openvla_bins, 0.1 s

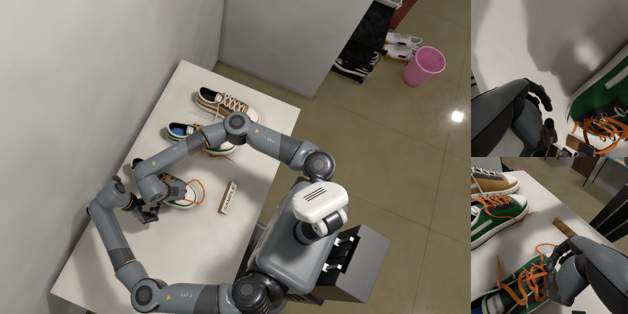R -242 113 1368, -38 6 92, 92 12 37, 0, tips 18 38 108, 24 51 110, 6 45 64, -14 43 56. L -276 182 1348, 81 -10 58, 25 -84 -49, 3, tips 17 -32 107, 25 -61 109, 6 -43 75, -13 -40 67. Base. Camera 1452, 11 -34 -93

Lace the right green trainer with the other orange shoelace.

128 128 125 128 128 128 0 128 128 128 128 128 128 128 128 128 128 128 128 128 128 128 128 128 128 8 128 128 128 128 128 128 128 128 128 128 128 128 128 128 128
